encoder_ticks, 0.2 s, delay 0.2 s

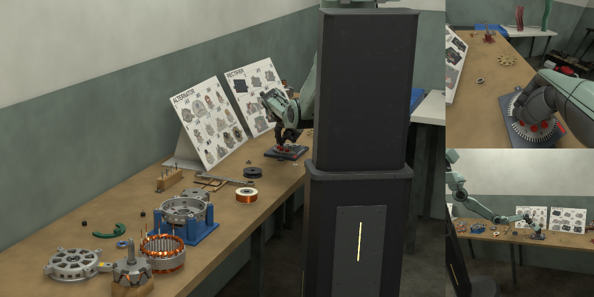R joints -9 38 52 -33 -64 101, 839 31 46, 42 20 -89, 28 -96 -8, 0, tips 20 43 148, 24 62 150, 8 53 76, -13 50 68. Torso joints 725. Base. Camera -1744 479 884, 95 -8 -32, -8 -100 0
1943,2477,2635,1669,1322,3198,0,20,43,148,24,62,150,8,53,76,-13,50,68,725,0,0,2048

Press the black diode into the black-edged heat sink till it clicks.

1943,2477,2635,1670,1322,3197,23,20,30,148,18,90,149,8,52,87,-13,48,78,725,0,0,2048
